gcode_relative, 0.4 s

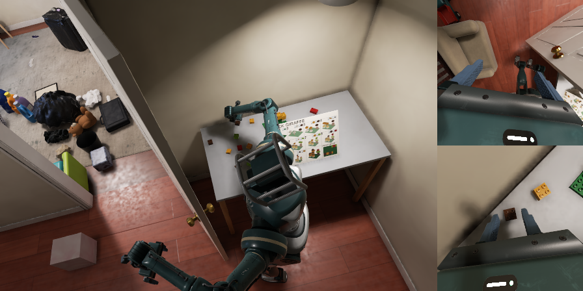R 348 -701 75, -7 -46 -88, -99 15 0, 47. L 432 367 491, 0 0 -100, 0 -100 0, 110. Base. Camera -2 508 1625, 23 -52 -82, -97 -20 -14

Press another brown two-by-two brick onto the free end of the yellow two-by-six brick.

T1 G91 G1 X2.7 Y-1.0 Z-10.6
